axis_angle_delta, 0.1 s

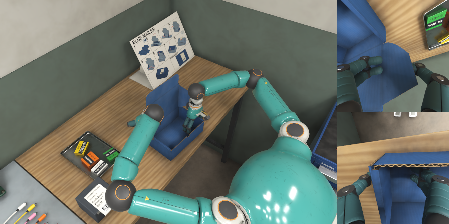R 499 -116 22, 1 -5 -100, -6 100 -5, 79, tips 0 -50 146, 12 47 146, -12 47 146. L 596 126 152, 56 -18 -81, 47 87 13, 40, tips 0 29 129, 12 -28 131, -12 -28 130. Base. Camera -53 616 1053, 49 -49 -72, -71 -70 0

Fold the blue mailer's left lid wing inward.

right position: 0.0 0.0 -0.3; rotation: -1.00 0.01 0.00 0.7; gripper: 8.1; thumb: 0.0 0.0 0.0; index: 0.0 0.1 0.1; middle: 0.0 0.1 0.0
left position: -0.3 -0.4 0.1; rotation: -0.57 0.17 0.81 8.7; gripper: 4.0; thumb: 0.0 0.0 0.1; index: 0.0 -0.1 0.0; middle: 0.0 0.0 0.0
